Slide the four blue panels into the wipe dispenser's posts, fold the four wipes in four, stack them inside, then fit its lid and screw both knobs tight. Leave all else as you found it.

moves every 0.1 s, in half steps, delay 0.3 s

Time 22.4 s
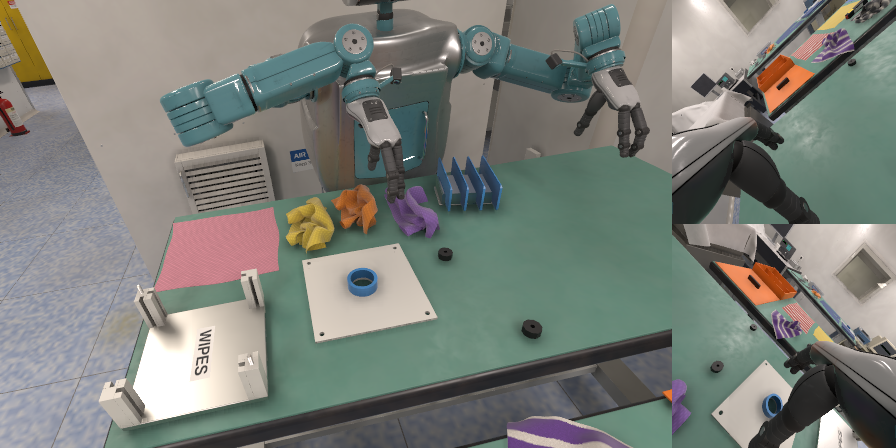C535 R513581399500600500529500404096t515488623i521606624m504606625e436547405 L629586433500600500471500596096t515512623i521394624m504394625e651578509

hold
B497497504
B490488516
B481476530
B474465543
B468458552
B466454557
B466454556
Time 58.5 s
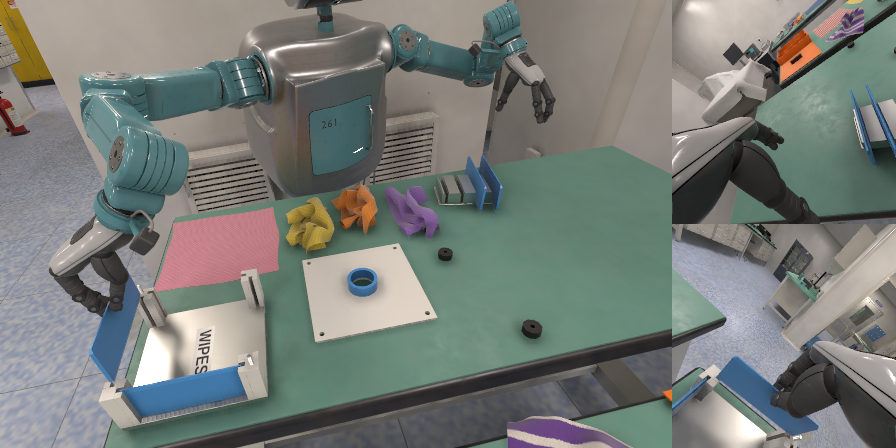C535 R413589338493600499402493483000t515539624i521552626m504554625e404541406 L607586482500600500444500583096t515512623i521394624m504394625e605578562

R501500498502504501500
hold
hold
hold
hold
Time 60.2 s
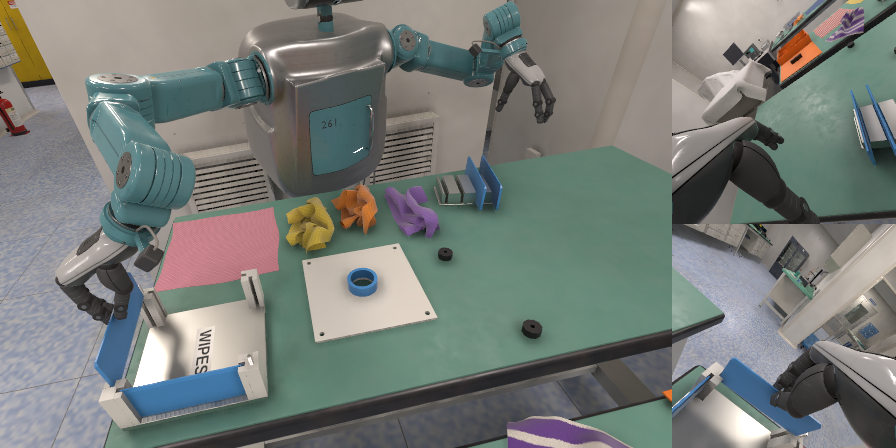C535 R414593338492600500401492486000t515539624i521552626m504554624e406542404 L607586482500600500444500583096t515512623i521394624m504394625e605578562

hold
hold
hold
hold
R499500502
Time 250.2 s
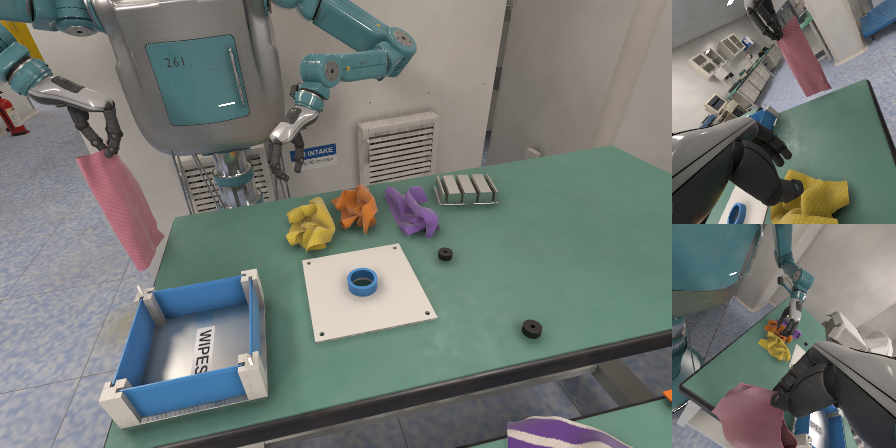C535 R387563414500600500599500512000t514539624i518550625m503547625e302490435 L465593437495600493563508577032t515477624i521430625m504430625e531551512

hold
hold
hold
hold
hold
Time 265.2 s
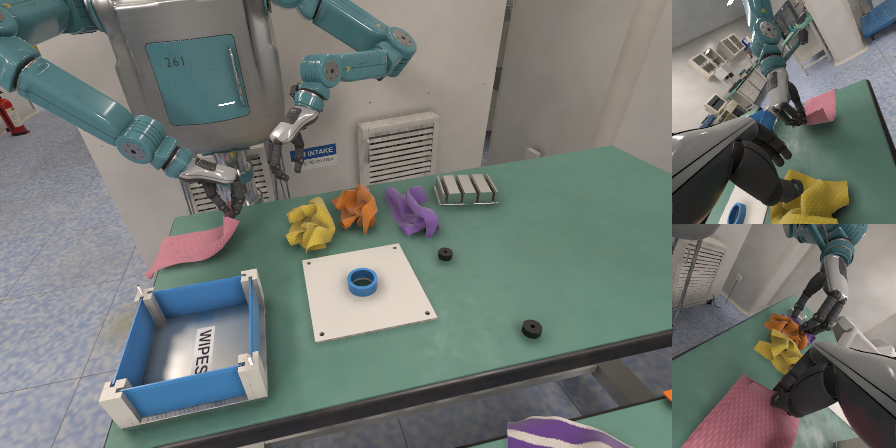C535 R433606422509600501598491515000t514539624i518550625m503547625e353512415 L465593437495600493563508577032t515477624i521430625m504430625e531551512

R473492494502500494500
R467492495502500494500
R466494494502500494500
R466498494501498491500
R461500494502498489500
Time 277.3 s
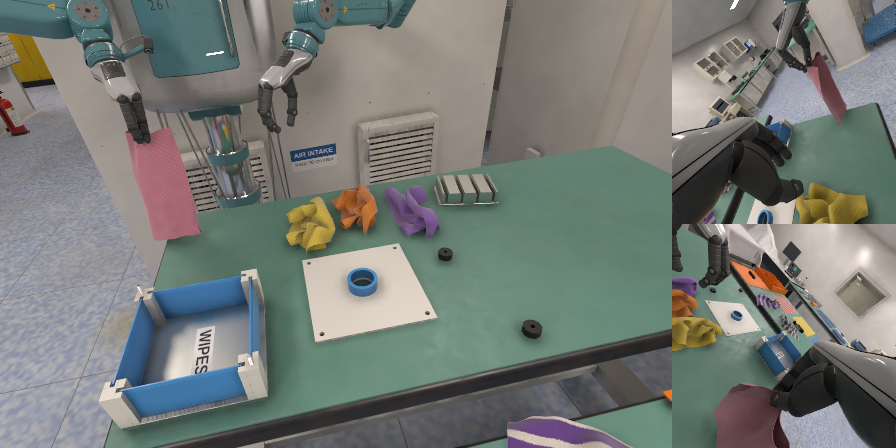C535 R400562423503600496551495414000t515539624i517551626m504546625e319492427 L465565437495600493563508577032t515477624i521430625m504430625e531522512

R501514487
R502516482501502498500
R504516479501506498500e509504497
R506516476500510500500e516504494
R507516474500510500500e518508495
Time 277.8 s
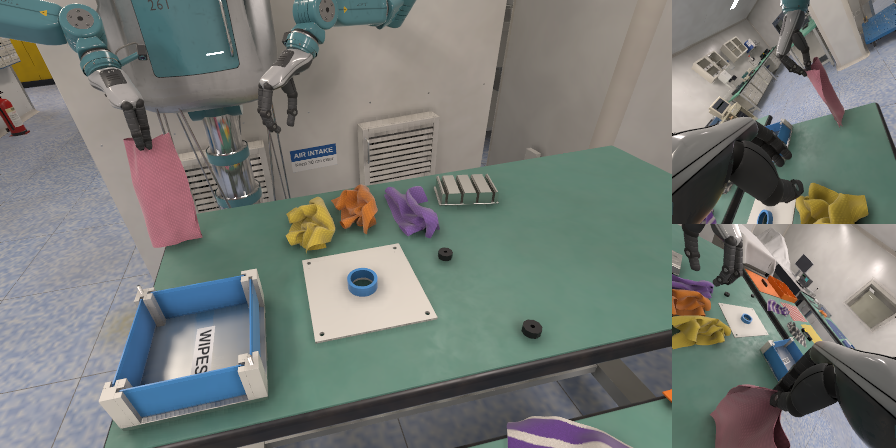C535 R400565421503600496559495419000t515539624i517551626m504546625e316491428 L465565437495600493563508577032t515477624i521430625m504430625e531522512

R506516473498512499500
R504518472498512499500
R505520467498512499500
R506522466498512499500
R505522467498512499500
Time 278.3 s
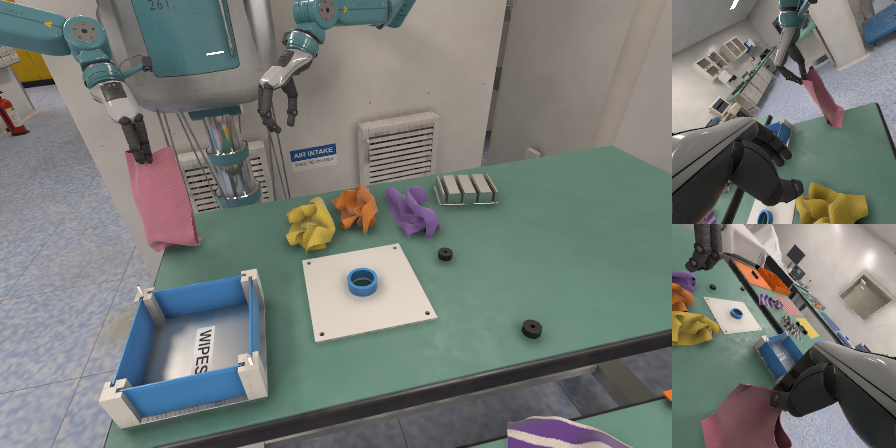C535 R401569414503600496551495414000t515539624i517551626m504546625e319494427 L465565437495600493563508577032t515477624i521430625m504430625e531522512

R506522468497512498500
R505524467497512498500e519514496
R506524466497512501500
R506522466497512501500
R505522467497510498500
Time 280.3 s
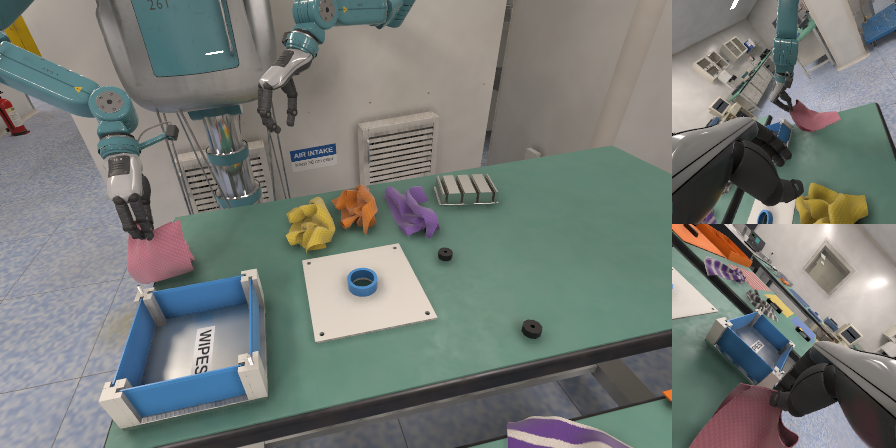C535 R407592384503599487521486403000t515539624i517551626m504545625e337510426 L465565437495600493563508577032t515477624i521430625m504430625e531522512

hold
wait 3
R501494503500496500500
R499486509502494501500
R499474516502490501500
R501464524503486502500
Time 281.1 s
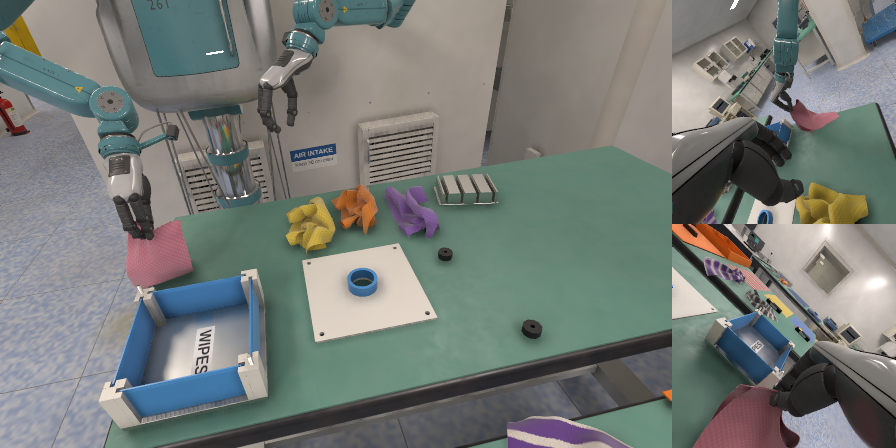C535 R407591384504599487522486403000t515539624i517551626m504545625e337510426 L465565437495600493563508577032t515477624i521430625m504430625e531522512

R499456531505484503500e479464491
R500450533505480503500e475454491
R500446536506478502500e476456494
R500446536506478502500e474452495
R500450536505478503500
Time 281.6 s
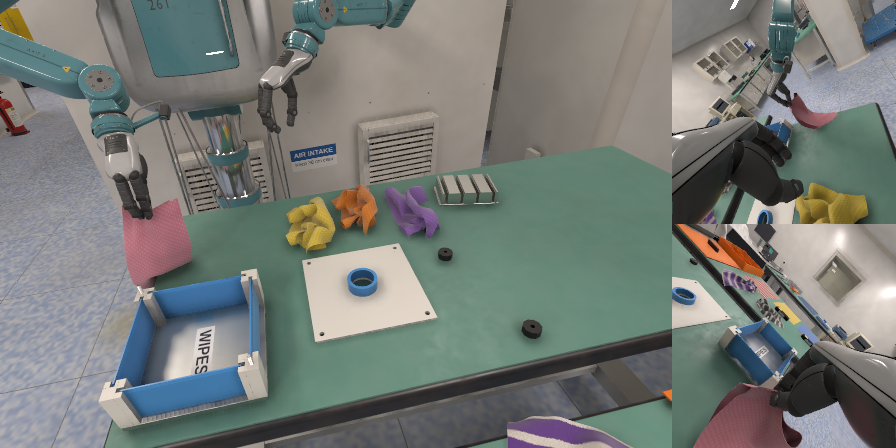C535 R407583390503599489533489406000t515539624i517551626m504545625e333504425 L465565437495600493563508577032t515477624i521430625m504430625e531522512

R497456534505478503500
R496464528505476503500
R494472524503474502500
R494478520503472502500
R492484519503470502500
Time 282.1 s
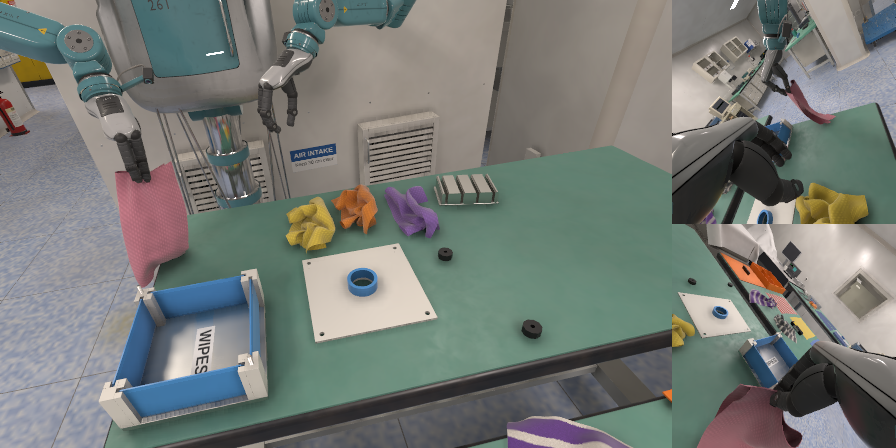C535 R406570399503600494552494415000t515539624i517551626m504545625e326492424 L465565437495600493563508577032t515477624i521430625m504430625e531522512

R491488518502470501500
R491488518502470501500
R490488515503470502500e491462503
R492488516503470502500e496460502
R492488516502470501500
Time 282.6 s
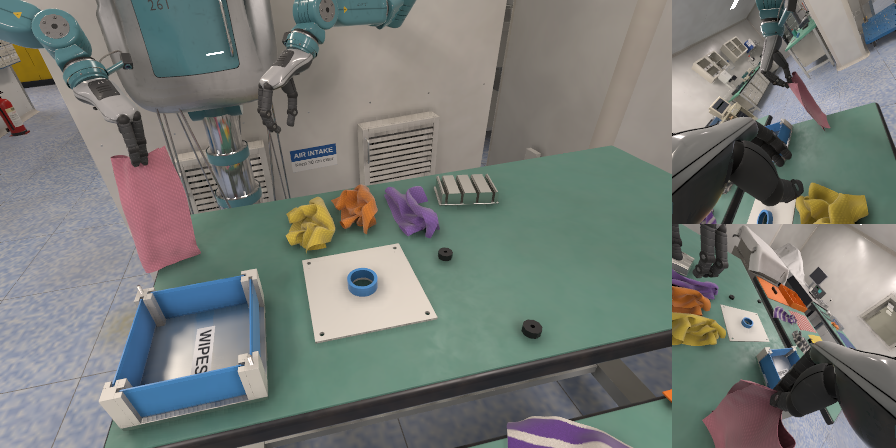C535 R404565405502600497573496431000t515539624i517551626m504545625e320485425 L465565437495600493563508577032t515477624i521430625m504430625e531522512

R491488518502470501500
R491488518502470504500e496470502
R492490516502470504500e500476504
R491494513502470501500e501474503
R492496512502468501500e509466501
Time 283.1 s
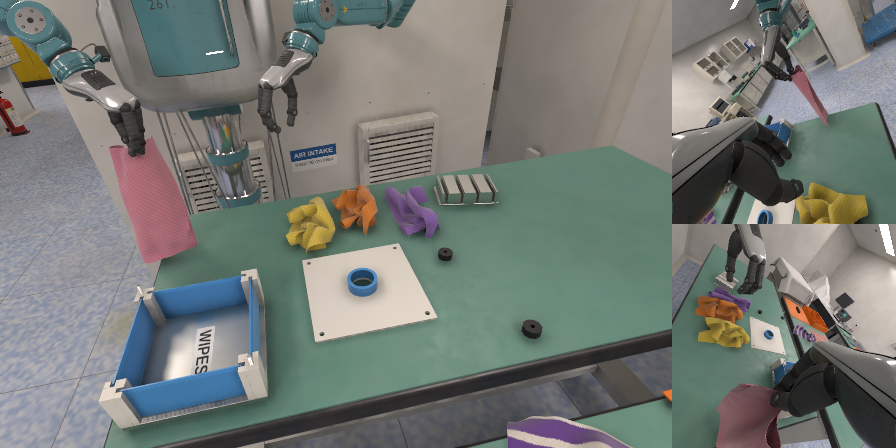C535 R402561409501600499589498454000t515539624i517551626m504546625e318476426 L465565437495600493563508577032t515477624i521430625m504430625e531522512

R492498509502468501500e518466498
R493502507500470500500e521470497
R492500505498470499500e510484499
R493506507499470502500
R493504507500470500500
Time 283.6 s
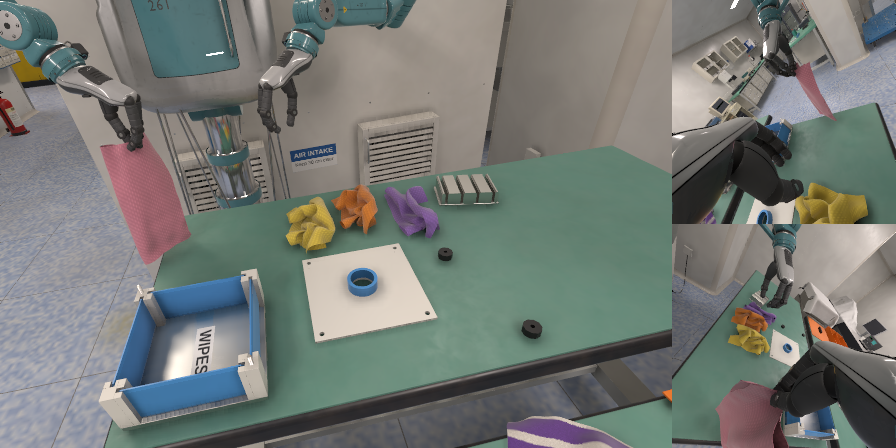C535 R400560413500600500598500481000t515539624i517551626m504546625e319469427 L465565437495600493563508578032t515477624i521430625m504430625e531522512

R492504509502470501500
R493502507500472500500
R496502507500476500500
R495502504500482500500
R496500502500488500500
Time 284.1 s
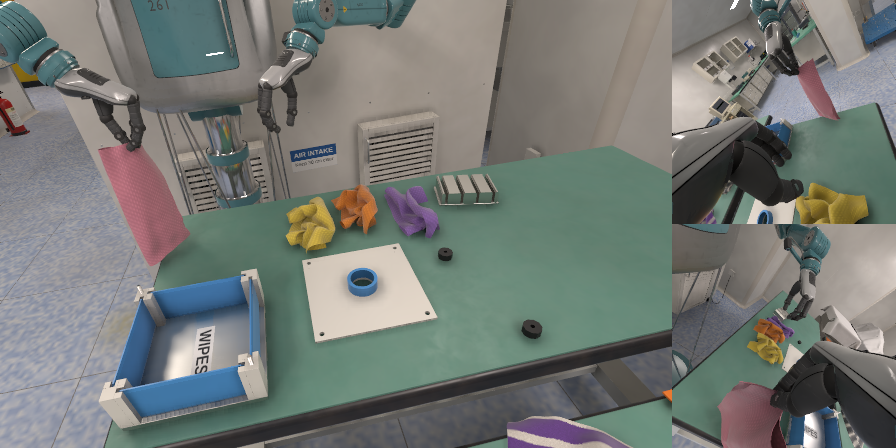C535 R398561415500600500600500507000t514539624i517551626m504546625e316474428 L465565437495600493563508577032t515477624i521430625m504430625e531522512

R499500502
hold
hold
hold
hold
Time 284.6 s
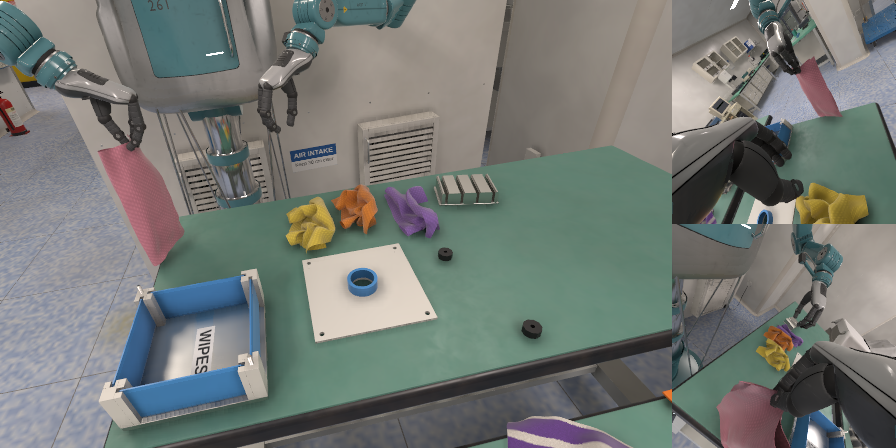C535 R397561415500600500598500519000t514539624i517551625m504546625e314479428 L465565437495600493563508577032t515477624i521430625m504430625e531522512

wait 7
R503502499
R506506502
R511510502
R517514504
R521516504e524502489
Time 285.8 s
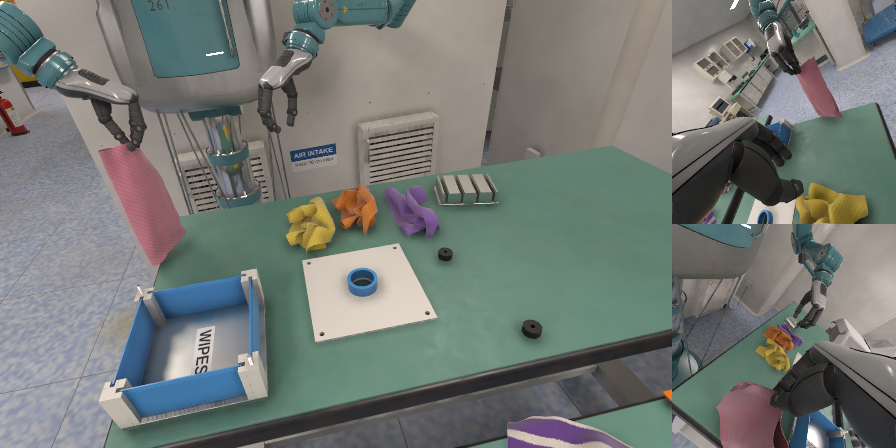C535 R397561415500600500598500519000t514539624i517551625m504546625e314479428 L465565437495600493563508577032t515477624i521430625m504430625e531522512

R521518504e526502489
R524516504
R526516505
R526518505
R526520505
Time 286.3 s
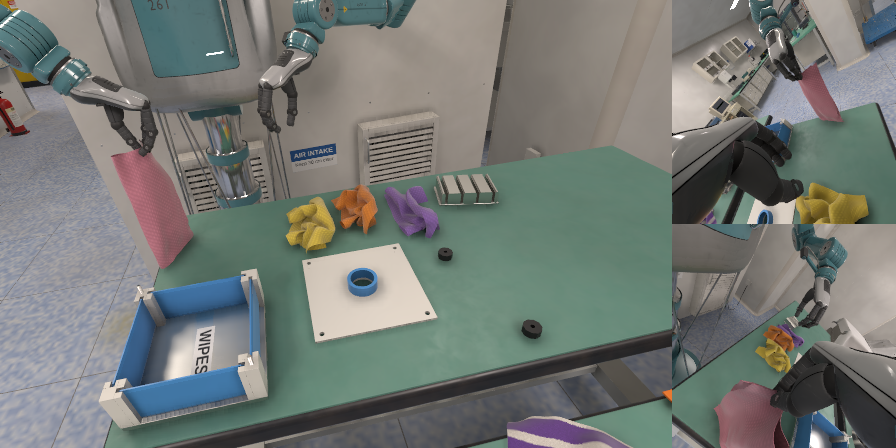C535 R402565416500600500598500519000t514539624i517551625m504546625e319480426 L465565437495600493563508577032t515477624i521430625m504430625e531522512

R527520506499500497500
R529522507500500496500
R530524505500500496500
R530524505
R530522505500502496500e530512493
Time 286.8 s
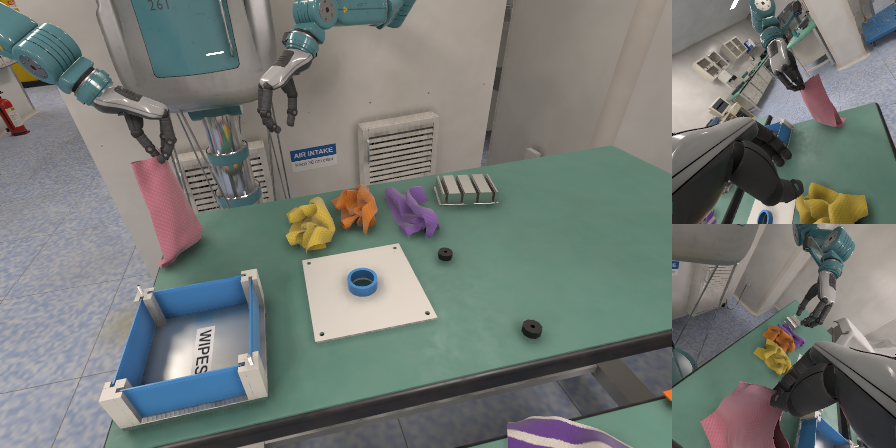C535 R409570418500600500598500519000t514539624i517551625m504546625e327483423 L465565437495600493563508577032t515477624i521430625m504430625e531522512

R531524508e529514495
R529526507499502497500e528522497
R527526506500502496500e525522497
R528526504e524524499
R526528505499500497500e523528501
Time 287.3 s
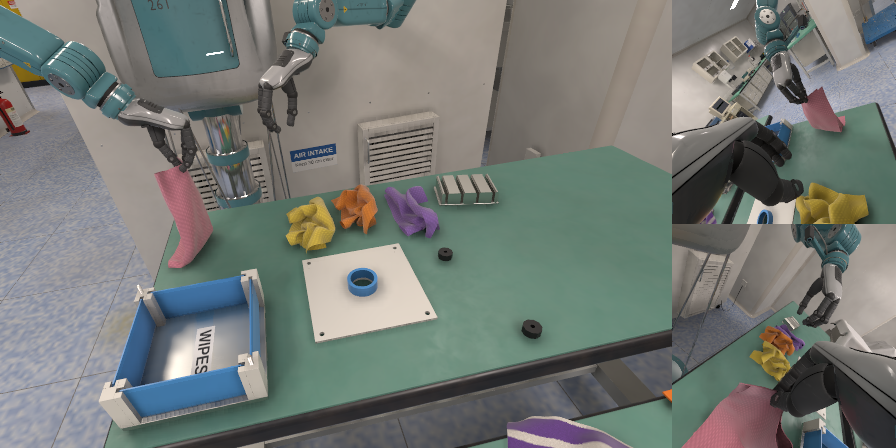C535 R417576419504600501598496518000t514539624i517551625m504546625e334488421 L465565437495600493563508578032t515477624i521430625m504430625e531522512

R527528506500500496500e523526501
R526528505500502496500e522530502
R526530505e521530504
R526528505499500497500e523530505
R524528506500500496500
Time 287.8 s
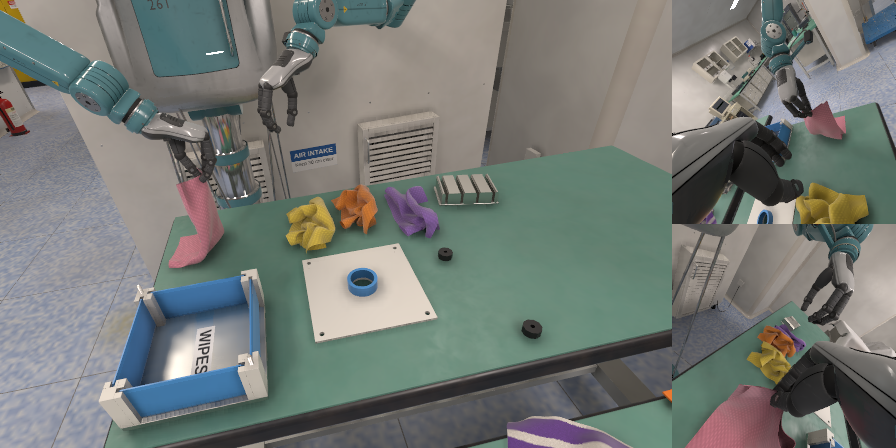C535 R424584421507600501598493517000t514539624i517551625m504546625e341495421 L465565437495600493563508577032t515477624i521430625m504430625e531522512

R521526504
R516520501499502497500
R512512500
R506506502
hold
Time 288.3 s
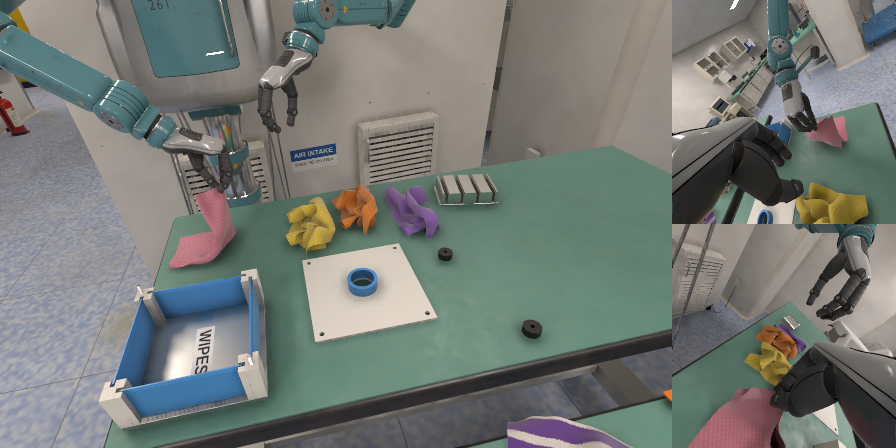C535 R431591422510600502598490516000t514539624i517551625m504546625e346503423 L465565437495600493563508577032t515477624i521430625m504430625e531522512

hold
hold
R500500500
hold
L500502500
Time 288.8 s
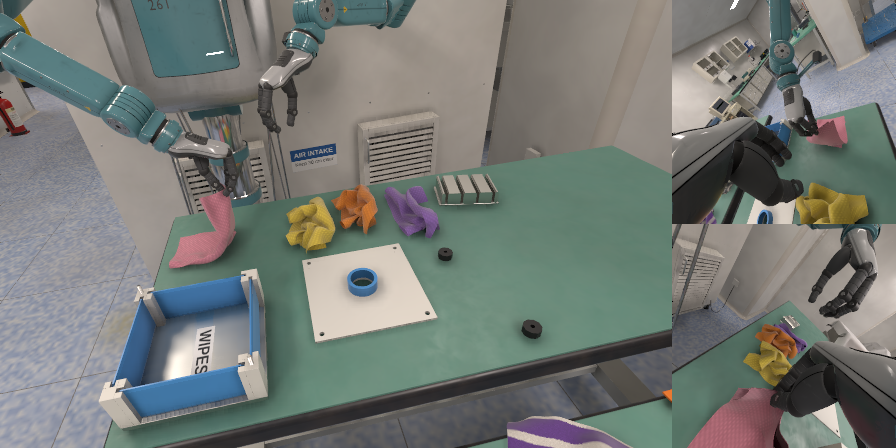C535 R432593422510599502598490515000t514539624i517551625m504546625e347505423 L465565437495600493563508577032t515477624i521430625m504430625e531522512

R500498500 L500506500
Re502496494 L500512500e501510498
Re500496488 L500518500e502518497
Re500496488 L500524500e502524497
Re501494487 L500528500e502528497
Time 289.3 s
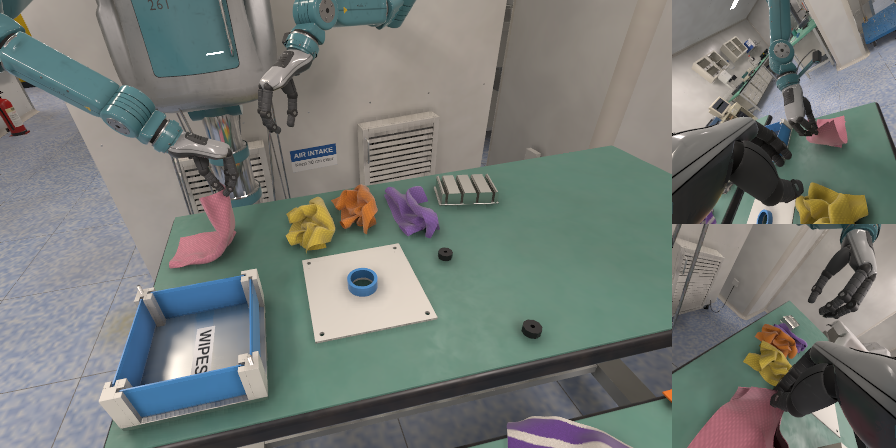C535 R432593422510599502598490515000t514539624i517551625m504546625e347505423 L465566437495600493563508577032t515477624i521430625m504430625e531522512

Re501494487 L500534500e502534497
Re501494487 L500538500e502538497
Re501494487 L501540498502500501500e502538497
R500498500e503494488 L500542500e502540497
Re502494489 L500542500e504540498
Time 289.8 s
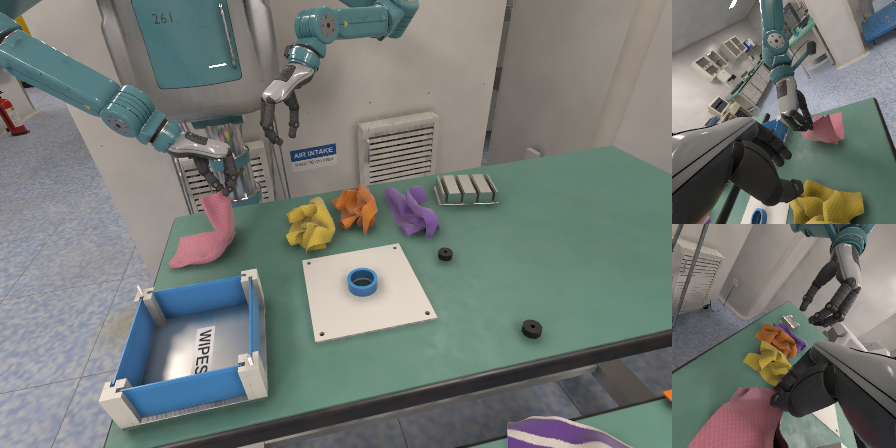C535 R432593422510599501598490515000t514539624i517551625m504546625e348504420 L465573437495600493563508577032t515477624i521430625m504430625e532529511

Re502496489 L500542500e504540498
Re503498492 L500540500e504538498
Re503498492 L500536500e504536498
R500500500e502500494 L500532500e504530498
R500502500e500502496 L500526500e503526499
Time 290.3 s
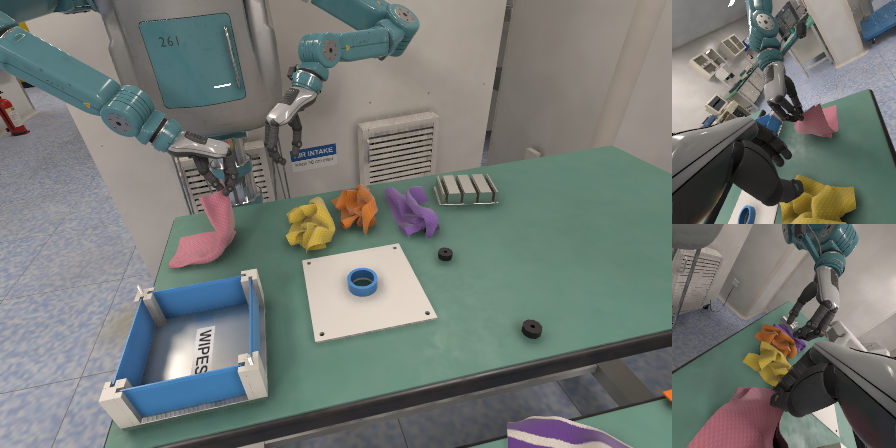C535 R432592422510599501598489515000t514539624i517551625m504546625e348502417 L465584437495600494563508578032t515477624i521430625m504430625e533539511

Re501502498 L500520500e503520499
R501502503 L500514500e503514499
L500508500
hold
hold
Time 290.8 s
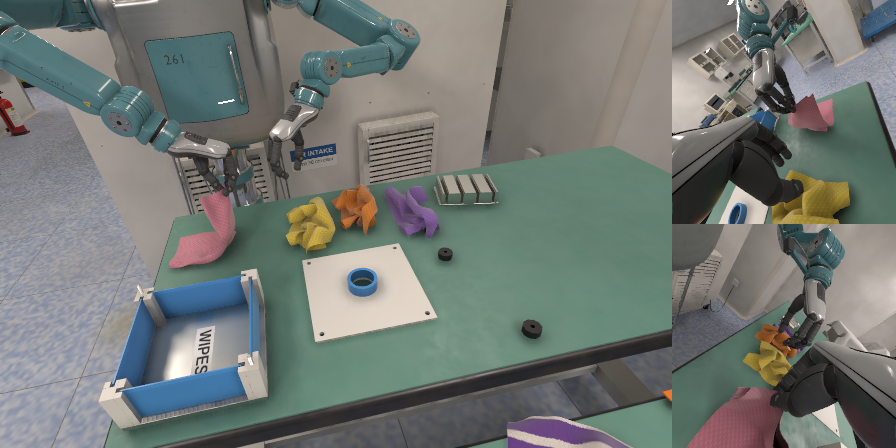C535 R432593422510599501598490515000t514539624i517551625m504546625e349502416 L465592437495600494563508578032t515477624i521430625m504430625e533547510

hold
hold
R503502499
R507502500
R513502501501500498500
R518502502
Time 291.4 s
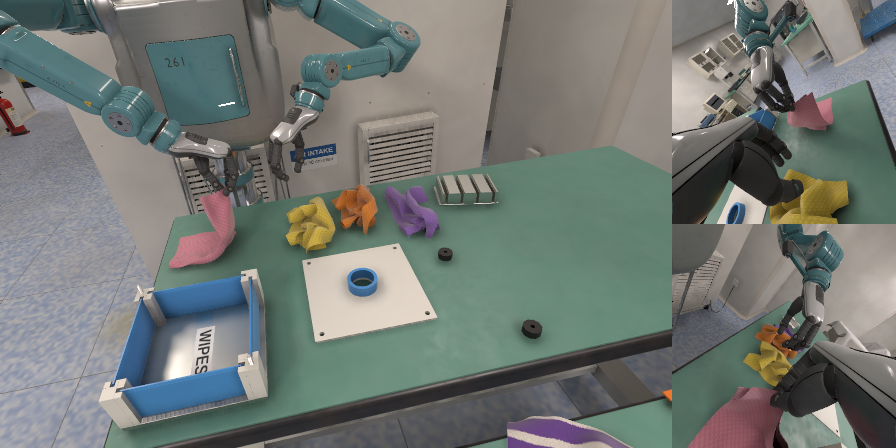C535 R433593422510599501598490515000t514539624i517551625m504546625e349501416 L465593437495600494563508578032t515477624i521430625m504430625e533548510

R518502502501500498500
R519502503499500497500
R522502502499500497500
R522502502
R521502501501500498500
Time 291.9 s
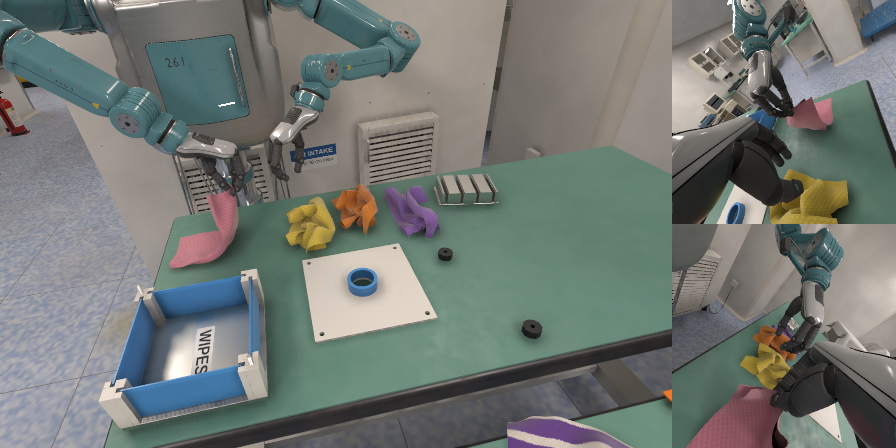C535 R436593423511599502598488515000t514539624i517551625m504546625e351503415 L465593437495600494563508578032t515477624i521430625m504430625e533548510

R518502502
R513502501499500497500
R509500501
R506500499
R503500499
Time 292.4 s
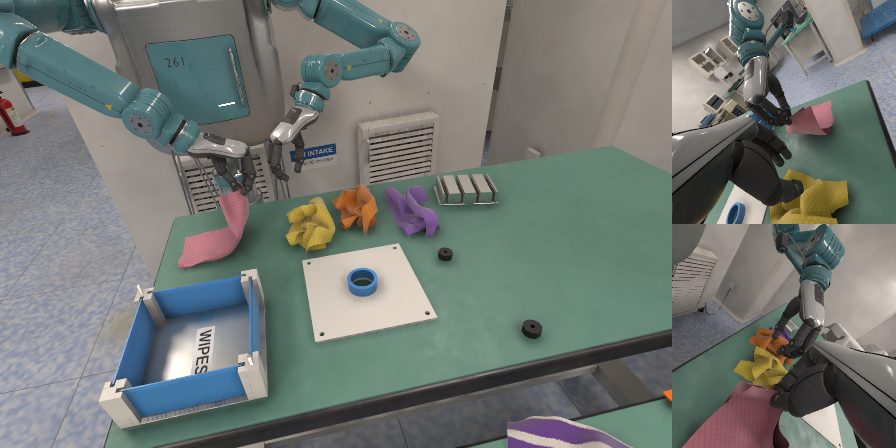C535 R442594423513599502598487515000t514538624i517551625m504546625e356505416 L465593437495600494563508578032t515477624i521430625m504430625e533548510

hold
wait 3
R500496500
R503490499
R506484499
R506482499
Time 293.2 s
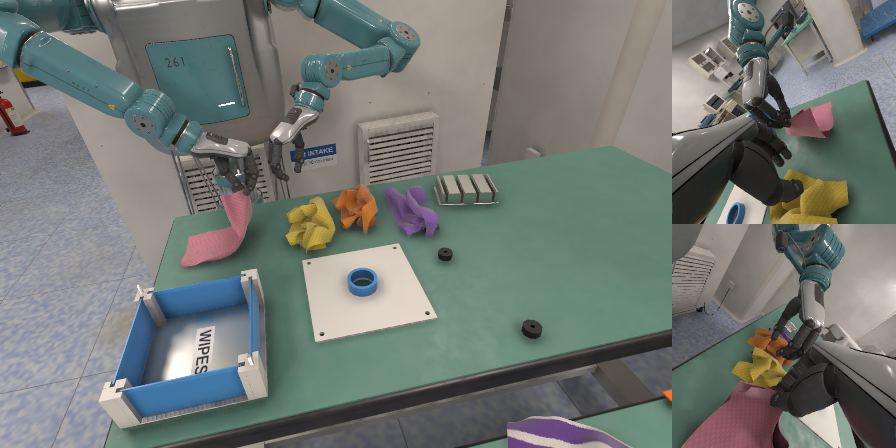C535 R443594423514599502598486515000t514538624i517551625m504546625e357505416 L465593437495600494563508578032t515477624i521430625m504430625e533548510

R504482498502500501500
R503486499
hold
hold
hold
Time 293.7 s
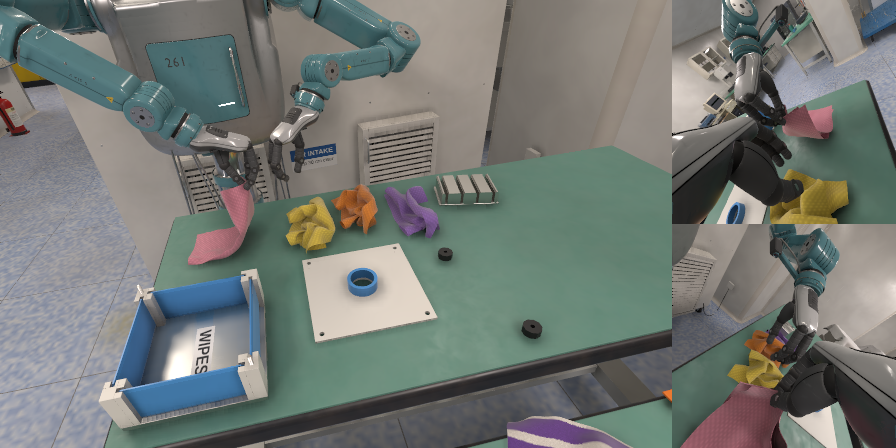C535 R444590423514599502598486515000t514538624i517551625m504546625e356503416 L465593437495600494563508578032t515477624i521430625m504430625e533548510

R500506500
R498514499
R497524498e497528498
R497532498e489538498
R494536498499500497500e487546499
